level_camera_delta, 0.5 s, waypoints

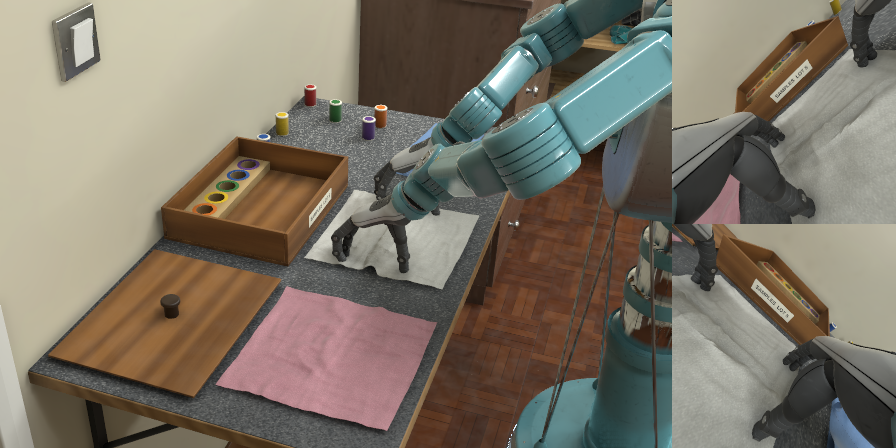R 143 831 1409, 0 100 -1, -93 0 36, 90, tips 15 -5 125, 21 99 125, 4 100 125. L 72 831 1226, -1 100 1, 94 1 -35, 90, tips 15 6 124, 21 -99 125, 4 -98 125. Base. Camera 845, 1 53 85, 100 -1 0

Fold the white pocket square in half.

R501503500499500499489t500506499i500492500m500494500 L500504500500500498487t500492500i500508500m500506500 B500500500
